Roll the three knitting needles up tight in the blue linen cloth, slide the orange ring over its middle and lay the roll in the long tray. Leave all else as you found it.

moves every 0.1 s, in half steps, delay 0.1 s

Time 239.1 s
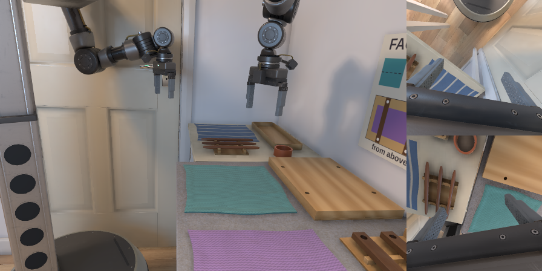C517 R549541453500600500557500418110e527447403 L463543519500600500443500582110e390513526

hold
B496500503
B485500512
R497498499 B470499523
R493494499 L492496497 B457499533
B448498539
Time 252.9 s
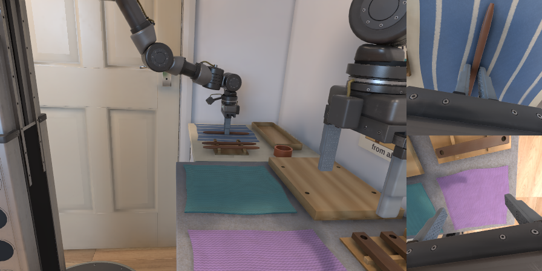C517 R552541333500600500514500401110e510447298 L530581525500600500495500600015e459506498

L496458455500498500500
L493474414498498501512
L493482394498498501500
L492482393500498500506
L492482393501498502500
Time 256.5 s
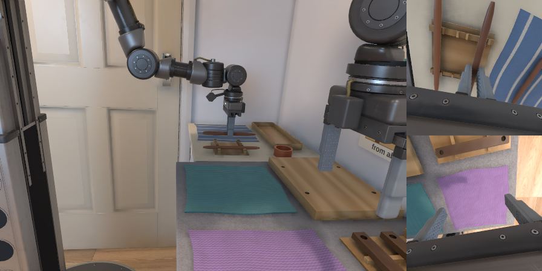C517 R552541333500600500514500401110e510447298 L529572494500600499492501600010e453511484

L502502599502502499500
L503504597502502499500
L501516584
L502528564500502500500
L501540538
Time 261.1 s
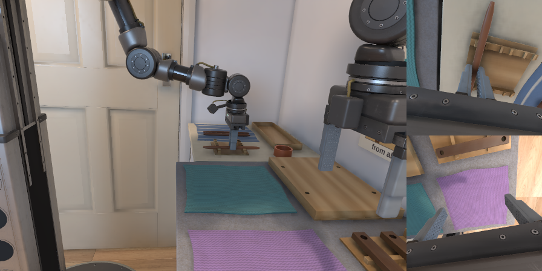C517 R552541333500600500514500401110e510447298 L530578469500600500491500600010e454510476

L500476500
L500454509
L501464547
L500490587500502500500
L501502606
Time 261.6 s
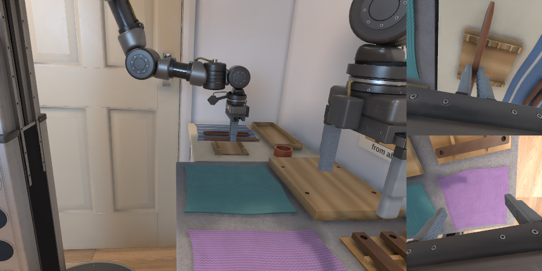C517 R552541333500600500514500401110e510447298 L530572478500600500492500600010e453511480

L501504611500502500500
L500504609500502500500
L501504606
L501514593502502499500
L500528576
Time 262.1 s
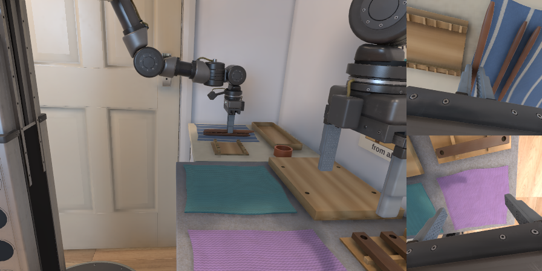C517 R552541333500600500514500401110e510447298 L531574506500600500494500600010e455509489

L499540547500502500500
L501544520
L499530503
hold
hold
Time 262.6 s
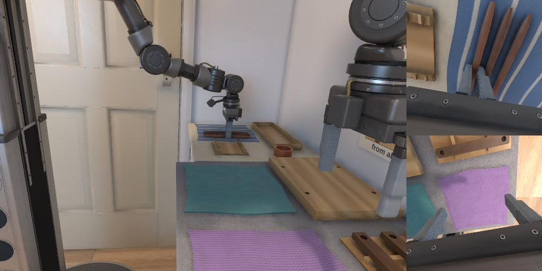C517 R552541333500600500514500401110e510447298 L531582512500600500494500600010e458508493

hold
L500500500500500500510
L502500499500500500505
hold
L500498500
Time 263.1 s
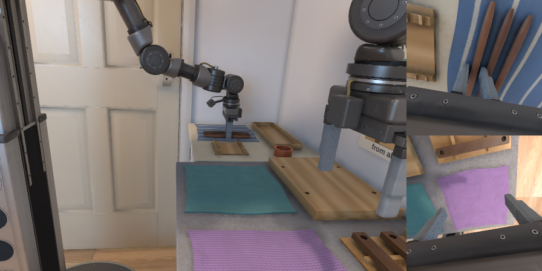C517 R552541333500600500514500401110e510447298 L531582512500600500494500600015e458508493

hold
hold
L500496500
L500478500
L500460500500504500515
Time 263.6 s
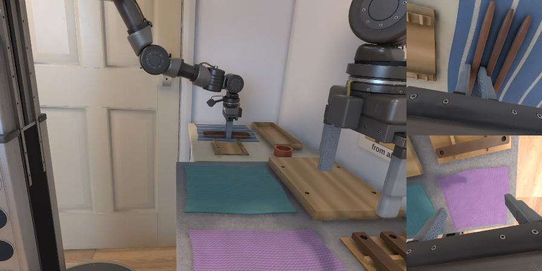C517 R552541333500600500514500401110e510447298 L531579512500600500495500600015e457508493

L501468493500528500500
L500488487500554500531
L501498484500568500500
L501500484500570500520
L501498484500570500500
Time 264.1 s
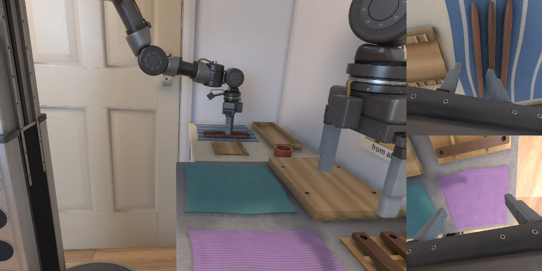C517 R552541333500600500514500401110e510447298 L531576509500600500540500592060e456508493

L501498484500570500517
L502498481500570500500
L500500482500568500517
L502500486500568500500
L502500486498568501517
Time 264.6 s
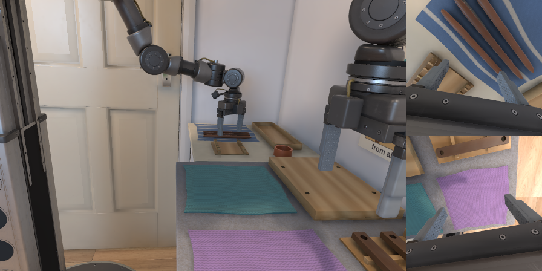C517 R552541333500600500514500401110e510447298 L531576505500600501587500549093e457507496

L500502487498568501500
L501506488500564500503
L502520490500542500500
L501532493500518500500
L497532495
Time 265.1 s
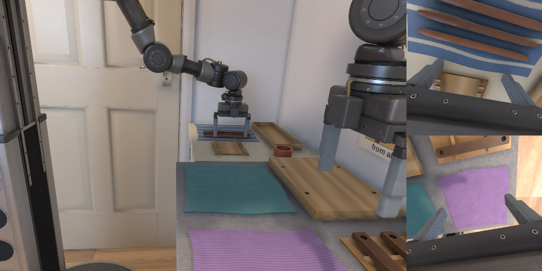C517 R552541333500600500514500401110e510447298 L531580502500600500600500506110e460505500

L499522498
L500510500
L500506500
hold
hold
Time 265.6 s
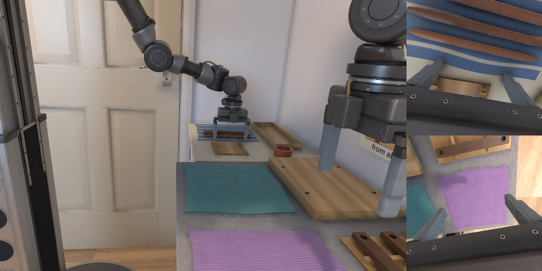C517 R552541333500600500514500401110e510447298 L531583501500600501600500505110e461505500

hold
L498504514
L496502529
L496502538
L496502538
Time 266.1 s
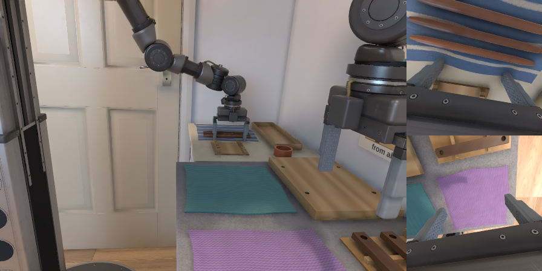C517 R552541333500600500514500401110e510447298 L531582506500600500600500505110e461504503

L497502539
L498502537
L498502523
L498500510
L499488503
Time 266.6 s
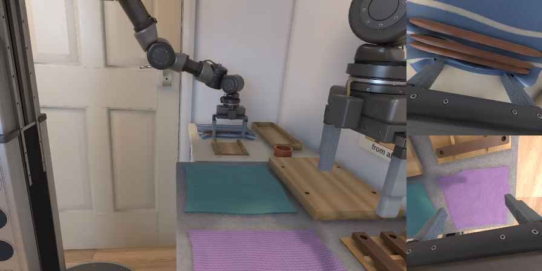C517 R552541333500600500514500401110e510447298 L531582513500600500600500505110e462503506

L499478503
L499480503
L498492505
L499498521
L498500541
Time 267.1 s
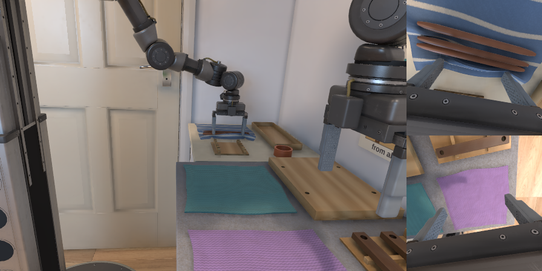C517 R552541333500600500514500401110e510447298 L531579515500600500600500506110e461503507

L498500550
L496502551
L497500548
L496500546
L497500544
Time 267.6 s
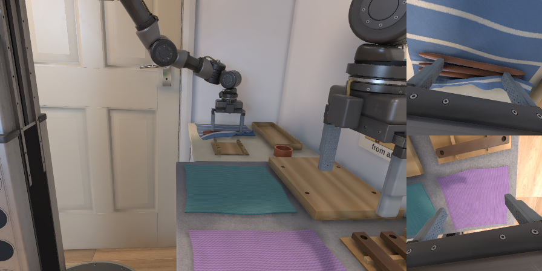C517 R552541333500600500514500401110e510447298 L530579528500600500600500506110e463499514

L496500546
L498500541
L496500538
L497504530
L499508525
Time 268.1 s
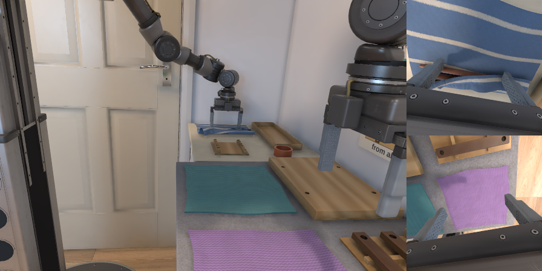C517 R552541333500600500514500401110e510447298 L529580538500600500600500506110e465495520

L500512513
L499514507
hold
L501502497
L502500472
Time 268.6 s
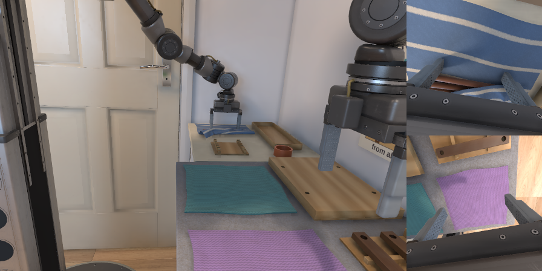C517 R552541333500600500514500401110e510447298 L529582540500600500600500506110e466494521

L502500445
L503500434
L504500431
L505500433
L503502434e489522459
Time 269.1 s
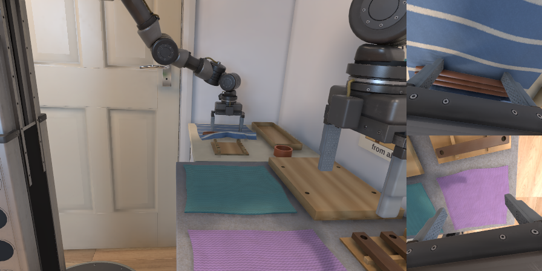C517 R552541333500600500514500401110e510447298 L530582524500600500600500506110e463500513

L504500436
L502500437
L503500461
L502498486
L502476499
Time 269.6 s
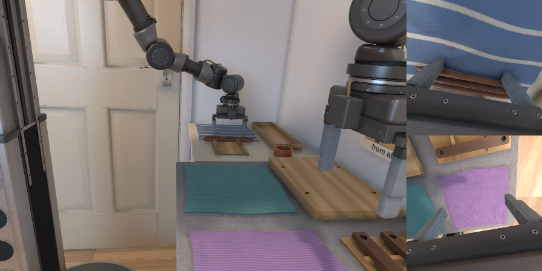C517 R552541333500600500514500401110e510447298 L531582512500600501600500506110e461503505

L499458494
L501466457
L505484424
L504496436
hold
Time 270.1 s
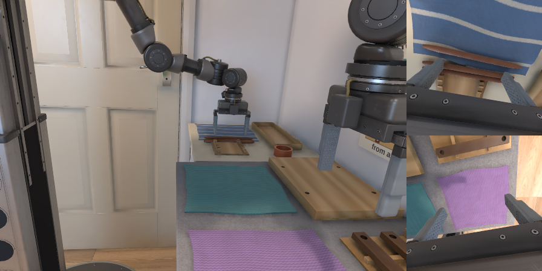C517 R552541333500600500514500401110e510447298 L531575500500600501600500506110e460506498

L500500500
hold
L501500502497496499487
L508498498499470498500
L518496496500444500474
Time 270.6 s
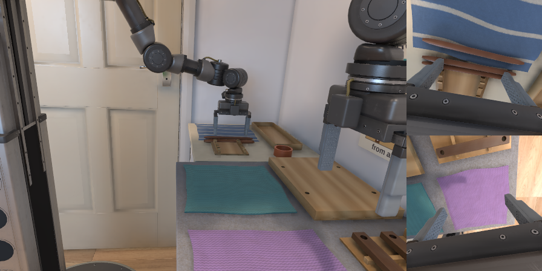C517 R552541333500600500514500401110e510447298 L532575501500600500599500514106e460506497

L521498497500430500500
L521498498500428500479
L520498499500428500500
L521496501500428500488
L521496498500430500500
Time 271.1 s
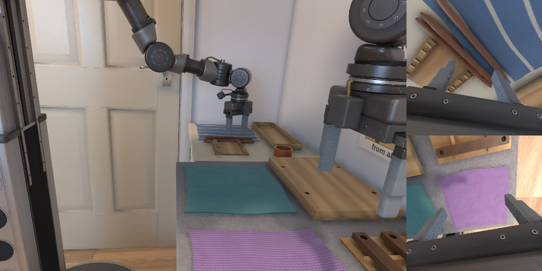C517 R552541333500600500514500401110e510447298 L538575500500600499569500572058e463505493

L521496498502430499487
L521498498502430499500
L521498498500430500487
L521496498500430500500
L519496497500434500500
